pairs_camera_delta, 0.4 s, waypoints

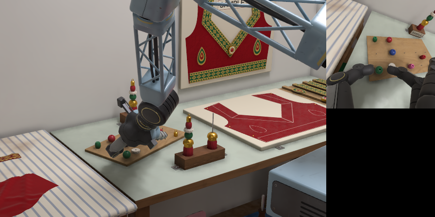R -110 112 1608, -36 44 83, 74 -41 54, 31, tips 0 -28 158, 30 125 157, 0 26 161, -30 123 158. Camera 696, 0 -94 -34

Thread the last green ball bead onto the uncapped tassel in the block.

position x=+0 y=+22 z=+14 grip=+1 thumb thumb_x=+0 thumb_y=+0 thumb_z=+0 index index_x=+0 index_y=-1 index_z=+1 middle middle_x=+0 middle_y=+0 middle_z=+0 ring ring_x=+0 ring_y=+2 ring_z=-1
